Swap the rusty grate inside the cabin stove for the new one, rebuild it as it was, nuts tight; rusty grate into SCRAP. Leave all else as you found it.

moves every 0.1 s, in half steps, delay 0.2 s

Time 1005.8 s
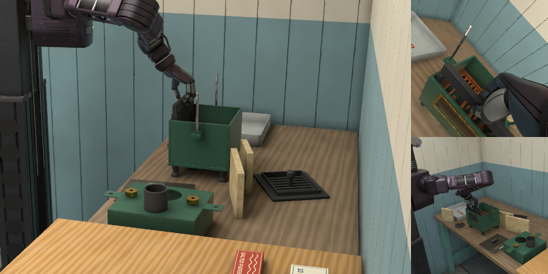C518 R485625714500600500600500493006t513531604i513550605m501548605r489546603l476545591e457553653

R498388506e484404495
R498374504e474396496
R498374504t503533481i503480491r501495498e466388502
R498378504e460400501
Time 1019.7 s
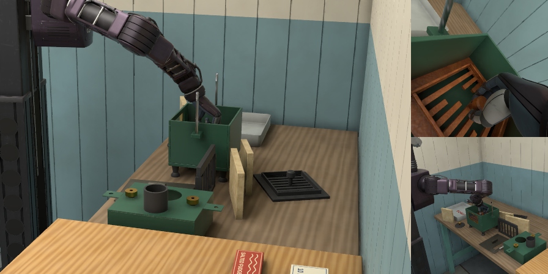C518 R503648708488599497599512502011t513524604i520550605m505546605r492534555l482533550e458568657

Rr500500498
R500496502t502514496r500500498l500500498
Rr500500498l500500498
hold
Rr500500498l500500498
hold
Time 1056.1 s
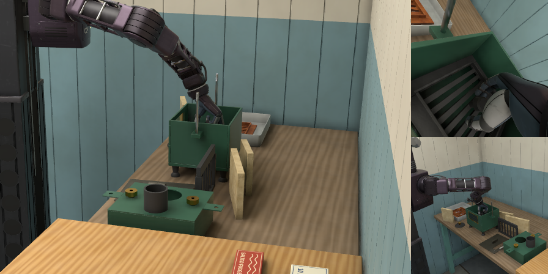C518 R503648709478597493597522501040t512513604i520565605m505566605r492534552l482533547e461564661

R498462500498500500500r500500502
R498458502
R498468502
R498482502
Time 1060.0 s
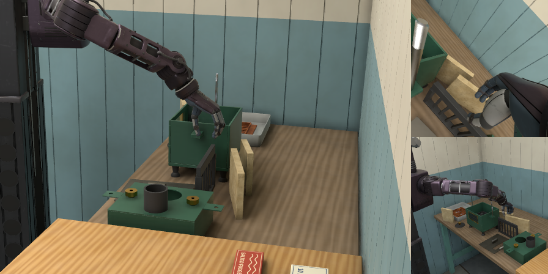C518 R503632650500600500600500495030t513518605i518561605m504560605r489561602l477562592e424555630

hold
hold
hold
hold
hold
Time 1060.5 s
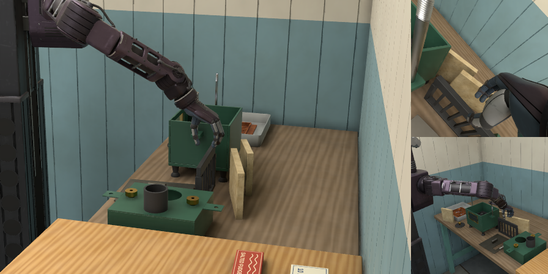C518 R502636650500600500600500495030t513518605i518561605m504560605r489561602l477562592e425557631

R500500502
R500500500
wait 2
R500500502
R500514502
R502532502500498500500
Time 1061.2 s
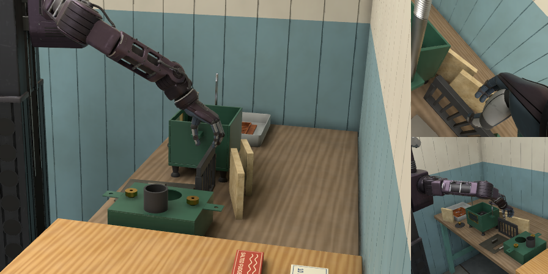C518 R503636650500600500600500494030t513518605i518561605m504560605r489561602l477562592e425557631

R500542502
R500542502
R500538502
R500532504
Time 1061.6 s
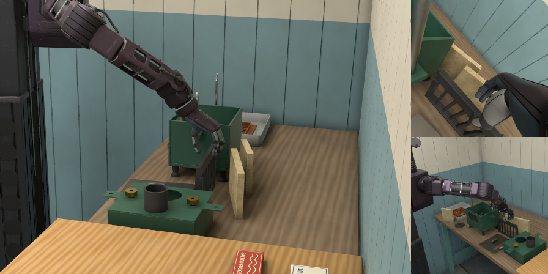C518 R503643650500600500600500495030t513518605i518561605m504560605r489561602l477562592e427560632

R500518502
R498506502
R498500502
Rt500505500i500495500m500495500r500495500l500496500
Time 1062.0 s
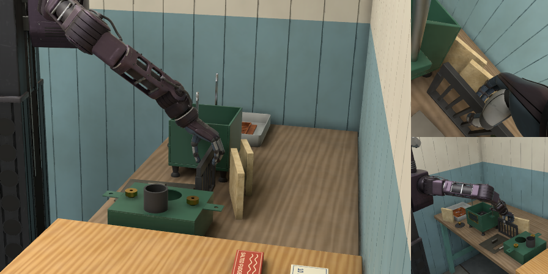C518 R503648650500600500600500495030t513518605i518561605m504560605r489561602l477562592e429563633

hold
Rt500505500i500495500m500495500r500494500l500496500
Rt500505500i500495500m499495500r500494500l500496500
Ri500495500m499495500r500494500l500495500
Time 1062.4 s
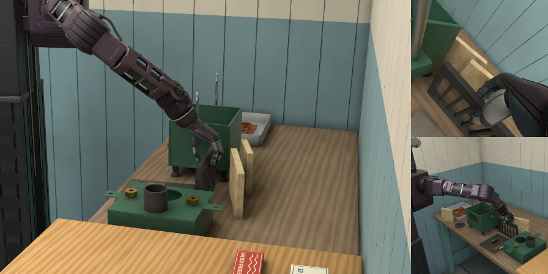C518 R503649650500600500600500495023t513521605i518557605m504557605r489558602l477560592e429563633

Rt500504500i500494500m500494500r500494500l500495500
Rt500504500i500496500m500494500r500494500l500494500
Rt499505500i500500499m500494500r500494500l500494500
Rt499500500r500494500l500494500
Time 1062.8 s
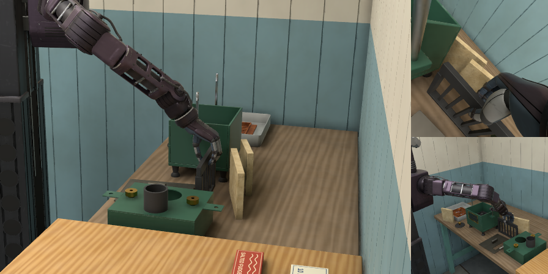C518 R503648650500600500600500495011t513527605i518551606m503550606r489550602l477553592e429563633

Rt501514495i500490497m501496497l500494500
Rt503527487i499483494m501493495r501495498
Rt505536479i499480492m501490494r501494497
Rr501493497
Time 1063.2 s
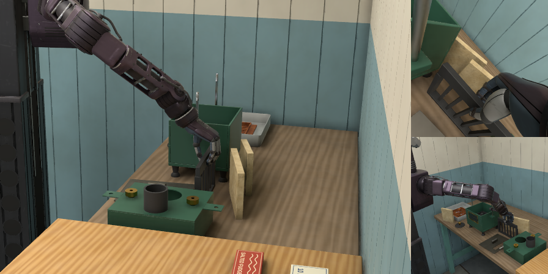C518 R503648650500600500600500495008t513528605i518549605m503547606r489545603l477546592e429563633

Rt504534481i500480491
Ri501479491
Rt504533481r502492496
hold
hold
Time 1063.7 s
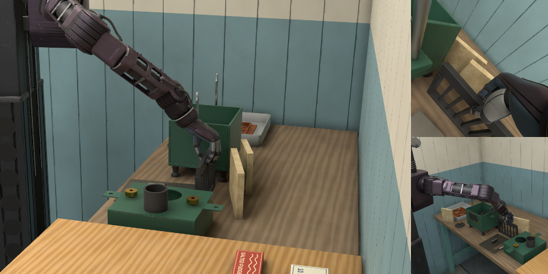C518 R503649650500600500600500496006t514530604i517549605m504548605r489545603l477544592e429563633

R500478502e502482498
R500454502r501494497
R502418502
R498388504
R498374506t501533481i498478489r500497498
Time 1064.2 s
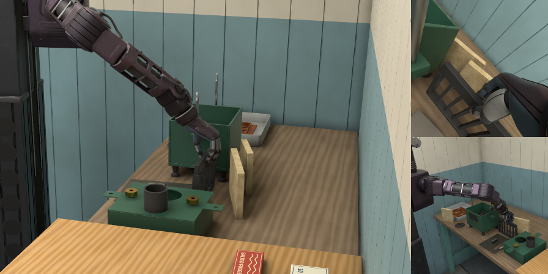C518 R503646649500600500600500495006t515530604i518549606m504547605r490544602l477544592e429561633

R498376506
R500378504
R502380506
R509384519500498500500
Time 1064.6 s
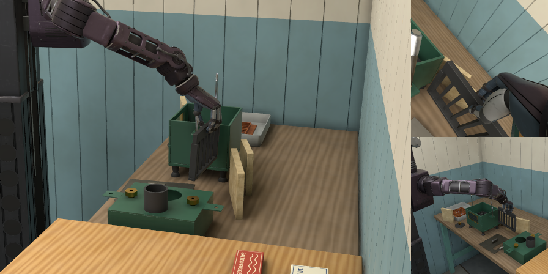C518 R503627649500600500600500495006t516530604i519550606m504547605r490543602l477544592e421553629

R517388533500494500500e508466505
R528400552500490500500t500534481m500491496
R535410569500488500500
R532424585500486500500
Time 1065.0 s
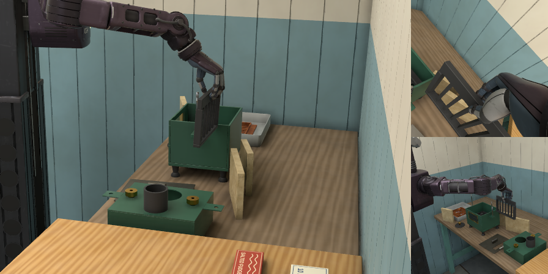C518 R505602652500600500600500497006t516530604i519549606m504547605r490544602l477544592e419547629

R523432592500482500500
R504440599500482500500
R488444601500482500500e530468522
R472454600500482500500t499533481e523468520
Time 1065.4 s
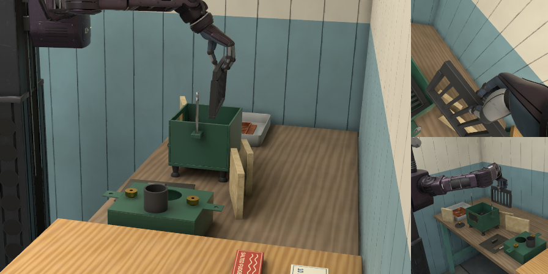C518 R511589665500600500600500505006t516530604i519549606m504547605r490544602l477544592e429540633

R464458602500480498500e519472517
R460468603500480500500e523476520
R458482603500480500500e526480522
R463512595502482500500e530488524
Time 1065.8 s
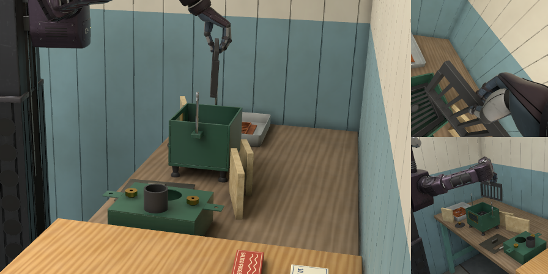C518 R508579687500600500598500520006t515530604i519549606m504547605r490544602l477544592e434534637

R467544584502486500500e533504521
R476572556500490500500i497478488e531522516
R486582531500494500500e523534508
R493570511e514534501
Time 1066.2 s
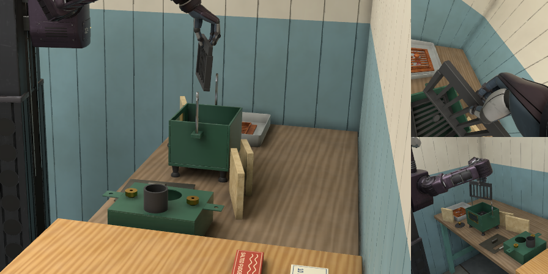C518 R501580704500600500595500531006t515530604i519549606m504547605r490545602l477544592e441532642

R496550504e510526503
R496520502e504512502
Re498502498
hold
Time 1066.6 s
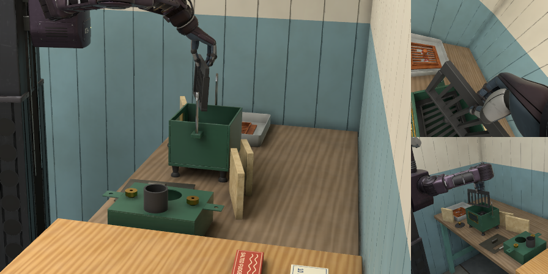C518 R499597710500600500594500534006t514530604i517549605m504547605r490544602l477544592e445539644

hold
hold
Rt499533481i499477488r501497499
hold
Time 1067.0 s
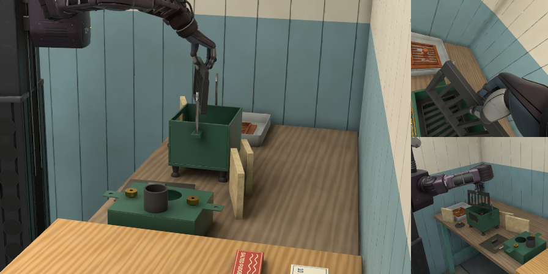C518 R499598710500600500594500534006t514530604i517549605m504547605r490544602l477544592e445539644

R496492504
hold
hold
hold
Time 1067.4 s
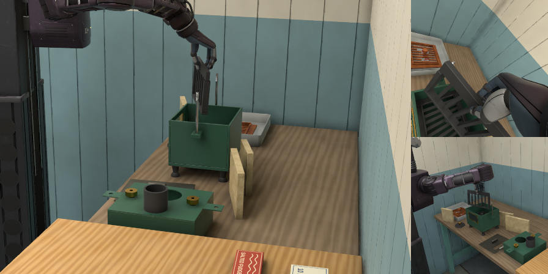C518 R499598710500600500594500534006t514530604i517549605m504547606r490545602l477544592e445539644

R496514504498498496500
R494534504494496494500
R492546503492500493500
R490538505494506496500
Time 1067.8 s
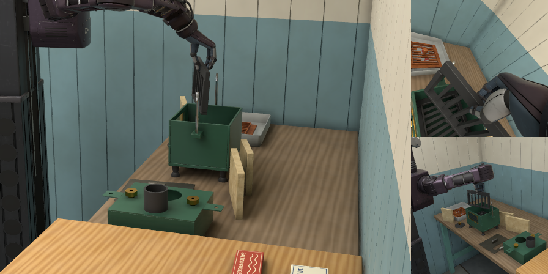C518 R499599710500600500594500534006t514530604i517549605m504547606r490545602l477544592e445540644

R483522507496512498500
R481506509498518500500
R479500508500522502500
R481500507500522504500t499533482r500496498
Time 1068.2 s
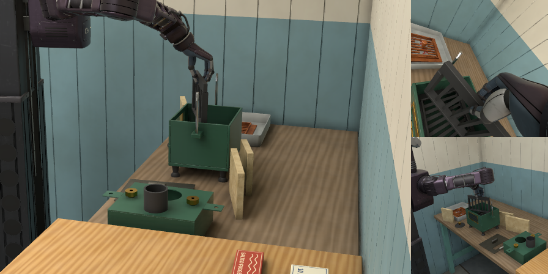C518 R498608710504600496594498533006t514530604i517549605m504547606r490545602l477544592e447546645

R481500507500522504500e513494513
R481498507500522504500
R479498506500522502500
R479500506500522504500e513492515
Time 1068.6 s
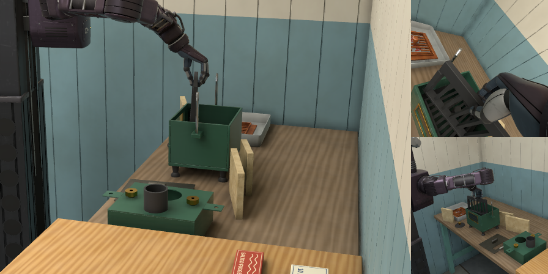C518 R494610711501600496599500517006t514530604i517549605m504547606r490545602l477544592e450546647

R477502506500520504500e515488519
R477508506500518506500e515488519
R475520508499510508500e513492515
R475532508501504508500e511496513
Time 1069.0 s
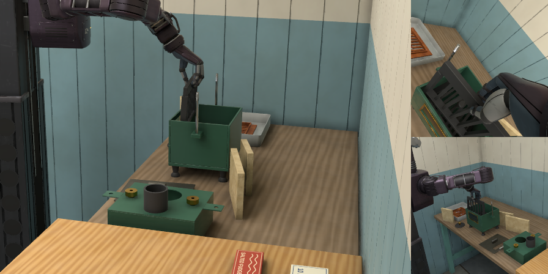C518 R491611712498600496600502503006t513530604i517549605m504547606r490545602l477544592e453545650

R481536507e509504509
R488534505e508516507
R494526504498500498500e506520504
R494518504498500496500e504514502
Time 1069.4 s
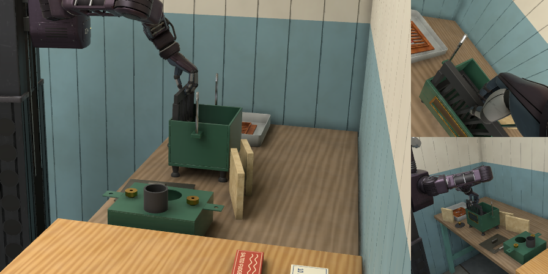C518 R486618713493600497600507497006t513529604i517549605m504547606r490545602l477544592e455546653

R496508502498500496500
R496502502498498496500
R496500502498500494500
R496500504498500494500
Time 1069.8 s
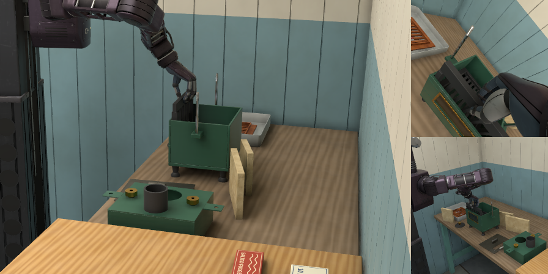C518 R485624713495600496600505496006t513529604i517549605m504547606r490545602l477544592e457549655

R496500504498500494500i499477487r500498499
R496498504498500494500
R496498504
hold
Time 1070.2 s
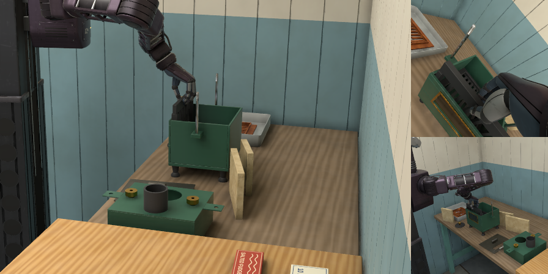C518 R485625713499600495600500496006t513529604i517549605m504547605r490545602l477544592e457551655

hold
R498494502
hold
R498494502
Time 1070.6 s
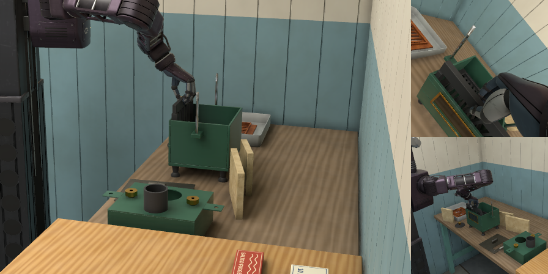C518 R485625713501600495600499496006t513529604i518549605m504547605r489545602l477544592e457552655

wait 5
R498498502t498524489i499483492m500494497r500498500
Rt499507498i500495498m500498499r500499500
Rt500499500i500501500m500501500r500501500l500501500
Rt500497500i500503500m500503500r500504499l500504500
Rt500495500i500505500m500506500r500506500l500506500
Rt499488499i500513499m500514499r500515500l500517500
Rt499491500i500512500m500511500r500511500
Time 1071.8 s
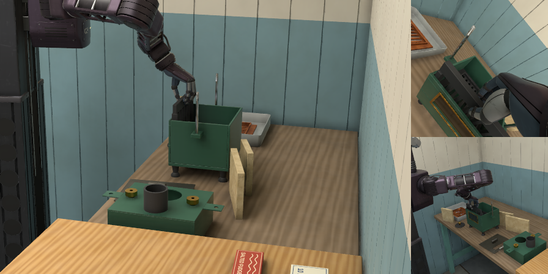C518 R485625713501600495600499496011t514527605i518551605m503549606r489546602l477546592e457552655

R498500502t499495500i500505500r500508500
Rm500501500
hold
R498496502i500499500
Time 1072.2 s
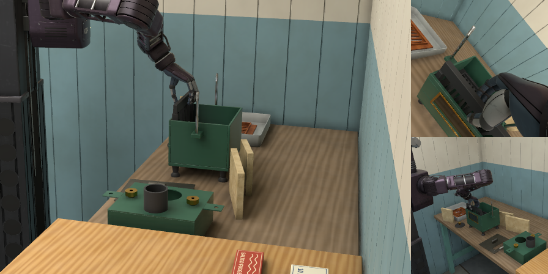C518 R485625713501600495600499496032t513518604i518563605m503561605r489559602l477561592e457552655

R498484502
R498472502
R498464502
R498468502
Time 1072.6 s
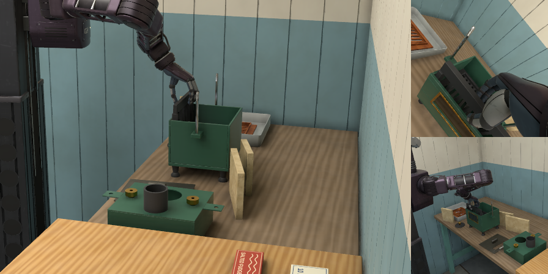C518 R485624713501600495600499496031t512517604i518561605m503561605r489560602l477562592e457551655

R500480502
R500492502
hold
hold
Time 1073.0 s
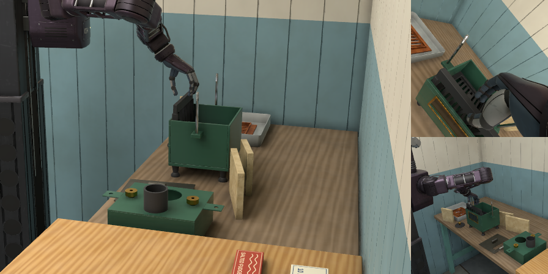C518 R485618713501600495600499496031t512518604i518561605m503561605r489560602l477562592e456548654

hold
hold
R500500502
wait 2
R500498500r501501500l500501500
R505486488500498500500
R514470471500496500500
R526456448500494500500e448462448
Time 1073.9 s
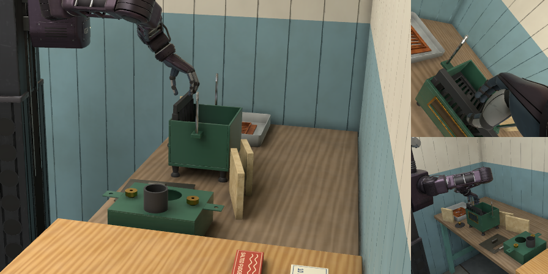C518 R485618713501600495600499496031t512518604i518561605m503561605r489561602l477563592e456547654

R536450427502494500500e430464440
R541448417502494500500e423472438
R543446411502492500500e422480446
R545454411502490500500e429496454
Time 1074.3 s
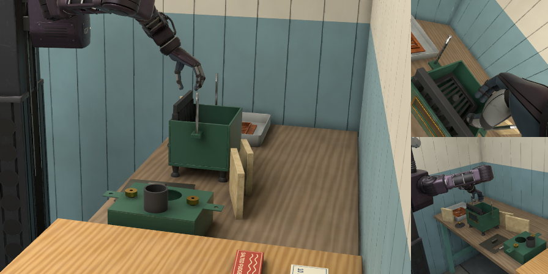C518 R490610703501600495600499500031t512518604i518561605m503561605r490561602l477563592e447542645

R549466406502490500500e439514461
R550486404500492500500
R550506402500492500500
R549530408500490500500
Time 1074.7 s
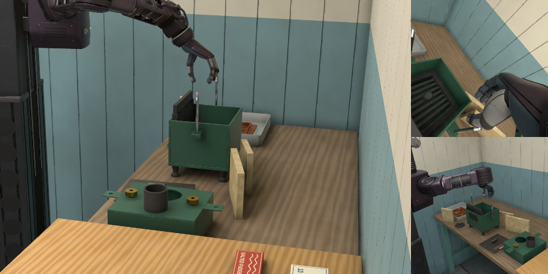C518 R500601685501600498600499506031t512518604i518561605m503561605r490561602l477563592e432540635

R547548413500490500500
R542564419500492500500
R538572425500494500500
R538578429500494500500
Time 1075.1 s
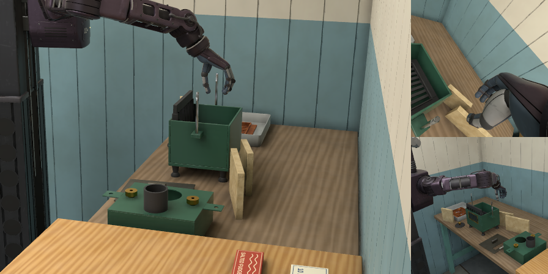C518 R510606665500600499599500512031t512518604i518561605m503561605r490561602l477563592e429544633

R538578429500492500500
R535578433500492500500
R531576442500494498500
R519566463500496498500
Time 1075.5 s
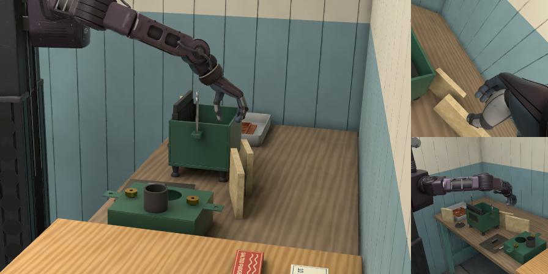C518 R518622650499600500599501517031t512518604i518561605m503561605r490561602l477563592e435551636

R507552485
R500526498
R498508504
hold
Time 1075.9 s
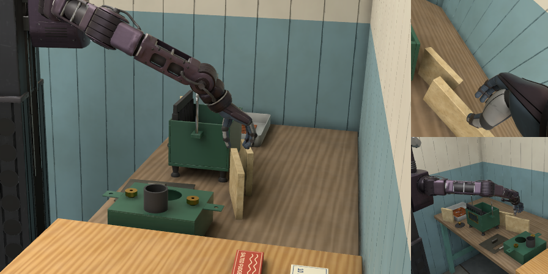C518 R523635641500600501598500520031t512518604i518561605m503561605r490561602l477563592e440562640

hold
hold
hold
hold
R498496502
